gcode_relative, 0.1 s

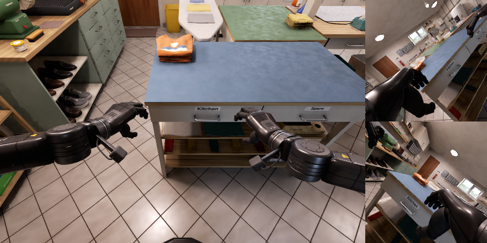R 458 -197 942, 50 16 -85, 81 26 53, 59, tips 15 9 124, 21 84 125, 4 84 125, -13 84 121, -27 87 109. L 459 140 963, 42 -21 -88, -79 40 -47, 50, tips 15 -14 124, 21 -79 125, 4 -79 125, -12 -80 122, -28 -81 109. Base. Head 0 46. Camera 90 0 1387, 67 0 -74, 0 -100 0

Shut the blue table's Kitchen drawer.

M2
